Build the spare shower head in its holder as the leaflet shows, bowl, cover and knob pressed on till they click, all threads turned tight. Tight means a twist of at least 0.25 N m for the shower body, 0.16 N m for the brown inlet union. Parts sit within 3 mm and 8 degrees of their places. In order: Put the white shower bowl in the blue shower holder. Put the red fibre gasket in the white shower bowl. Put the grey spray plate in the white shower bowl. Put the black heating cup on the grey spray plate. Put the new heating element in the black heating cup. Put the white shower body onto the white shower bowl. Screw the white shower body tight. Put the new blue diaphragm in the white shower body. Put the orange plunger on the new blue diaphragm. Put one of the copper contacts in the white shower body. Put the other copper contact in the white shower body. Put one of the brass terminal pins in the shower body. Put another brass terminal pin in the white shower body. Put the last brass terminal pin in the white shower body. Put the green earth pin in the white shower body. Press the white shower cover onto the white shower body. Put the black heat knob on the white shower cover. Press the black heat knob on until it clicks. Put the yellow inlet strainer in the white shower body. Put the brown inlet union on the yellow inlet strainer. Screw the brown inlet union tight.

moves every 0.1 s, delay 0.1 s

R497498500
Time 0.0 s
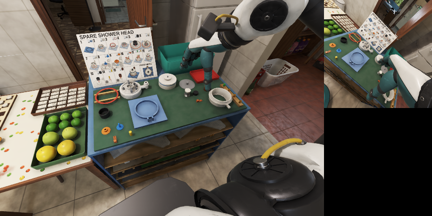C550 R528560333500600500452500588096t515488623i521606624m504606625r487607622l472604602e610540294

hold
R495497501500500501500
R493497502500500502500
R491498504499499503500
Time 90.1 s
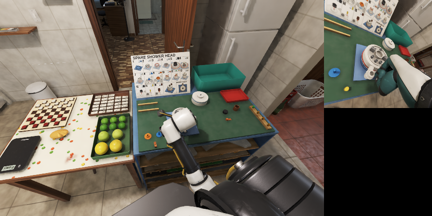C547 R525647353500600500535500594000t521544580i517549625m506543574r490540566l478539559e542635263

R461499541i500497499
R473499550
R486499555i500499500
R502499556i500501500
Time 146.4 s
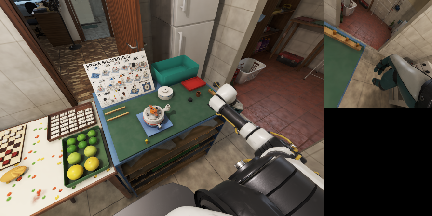C547 R601653381500600500595500531017t515531624i524563626m506563625r490540566l479539560e592603292

hold
B499499501
B497495505
B495490510
B492486514
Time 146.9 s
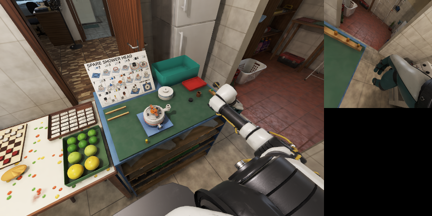C547 R601653381500600500595500531017t515531624i524563626m506563625r490540566l479539560e592603292

B489482518
B486477523
B484473527
R500498499 B483470530
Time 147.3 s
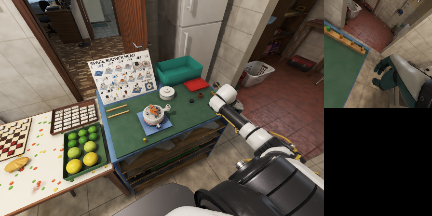C547 R601653381500600500595500531017t515531624i524563626m506563625r490540566l479539560e591603292

B482468531
B481467533
B481466534
B481467533
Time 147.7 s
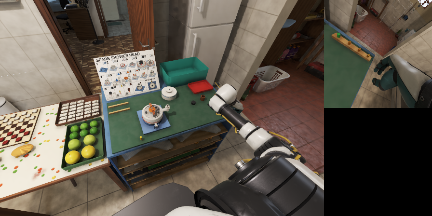C547 R601654381500600500595500531017t515531624i524563626m506563625r490540566l479539560e590603292

B481467533
B482469532
B483471529
B485474525
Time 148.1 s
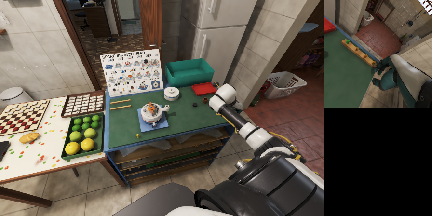C547 R600654381500600500595500531017t515531624i524563626m506563625r490540566l479539560e590603292

B488478522
B490483518
B492487513
B495492508
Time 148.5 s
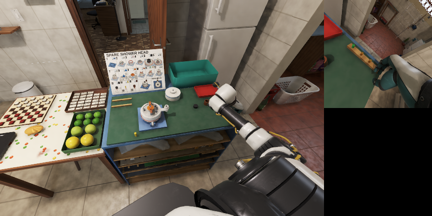C547 R600654381500600500595500532017t515531624i524563626m506563625r490540566l479539560e590603292

hold
hold
hold
hold
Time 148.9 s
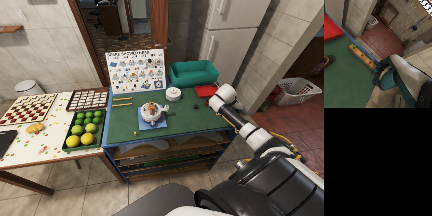C547 R600653381500600500595500532017t515531624i524563626m506563625r490540566l479539560e591603292

hold
hold
hold
hold
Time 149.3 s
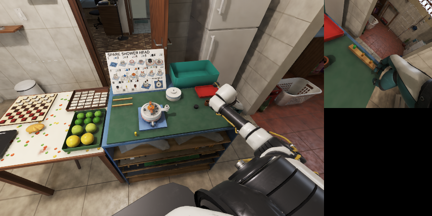C547 R601654381500600500595500531017t515531624i524563626m506563625r490540566l479539560e591603292

hold
R510499498500503500500
R522500498500506500500
R530502497500509500500
R530504497500510499500
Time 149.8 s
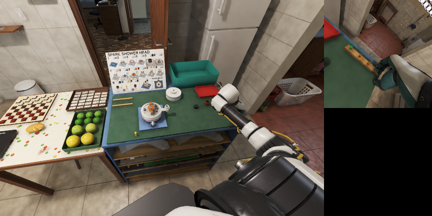C547 R606654381500600500596500527017t515531624i524563626m506562625r490540566l479539560e593601293

R521508498501508499500
R510510498
R502506498500501500500
R500501499
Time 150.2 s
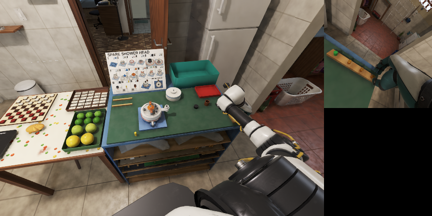C547 R615658380500600500599500517017t515531624i524563626m506562625r490540566l479539560e592601294

hold
hold
R499501499
R499505498500501499500
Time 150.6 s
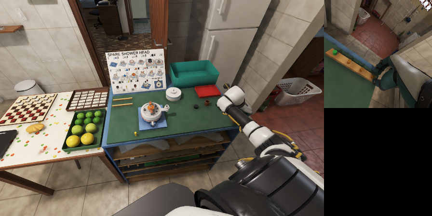C547 R615659380500600500599500517017t515531624i524563626m506562625r490540566l479539560e592602294

R499508499
R498508499
R499507499
R499505499
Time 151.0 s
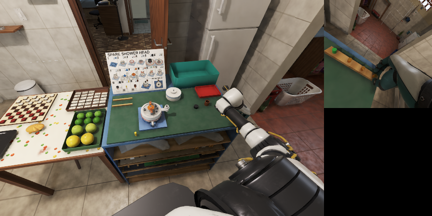C547 R615662380500600500599500516017t515531624i524563626m506562625r490540566l479539560e589604294

R499502499
hold
hold
Rt500505500i500494500m500495500
hold
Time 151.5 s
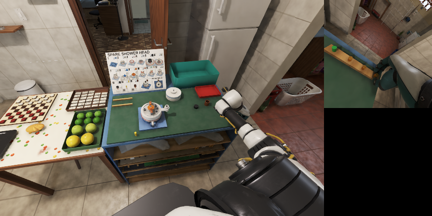C547 R615664380501600500599499516017t515531624i524563626m506562625r490540566l479539560e588605294

Ri500494500m500495500
Rt500504500i500493500m500495500
Rt500504500i500494500m500495500
Rt500504500i500494499m500494500
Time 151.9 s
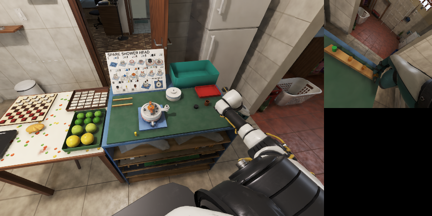C547 R615664380501600500599499516006t515536624i524556626m506557626r490540566l479539560e588605294

Rt500504499i499498499m500498499
Rt501508497i498497498m500497497r500500498l500500498
R499496499t501509496r500500497l501500497
R499486499t501508497i499496498
